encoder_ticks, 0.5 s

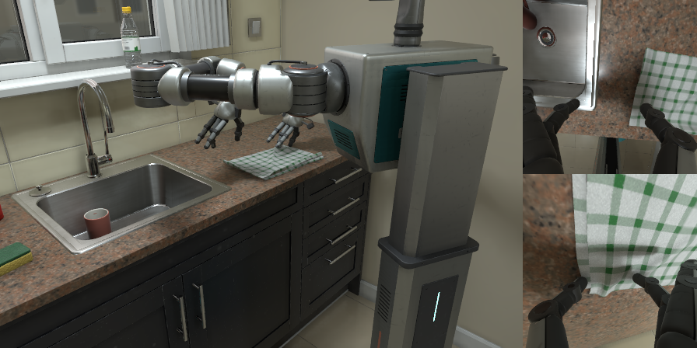R joints 79 8 -94 66 88 -62 -64, 702 22 197, 9 31 -95, -54 81 22, 67, tips 0 -43 145, 23 100 131, 0 42 147, -23 102 129. L joints 91 62 -91 109 -100 88 -17, 504 333 314, 14 10 -99, 43 -90 -3, 90, tips 0 55 145, 23 -103 129, 0 -52 147, -23 -102 129. Torso joints 779. Base. Camera -783 678 750, 86 -32 -39, -35 -94 -2
2946,2136,973,2798,3047,1344,1314,67,0,-43,145,23,100,131,0,42,147,-23,102,129,3079,2752,1009,3291,913,3050,1855,90,0,55,145,23,-103,129,0,-52,147,-23,-102,129,779,0,0,2048

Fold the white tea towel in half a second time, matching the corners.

2937,2095,987,2722,3066,1339,1269,67,0,-44,145,23,103,129,0,42,147,-23,103,129,3078,2750,1008,3286,914,3049,1852,90,0,55,144,23,-103,129,0,-53,146,-23,-102,129,779,0,0,2048
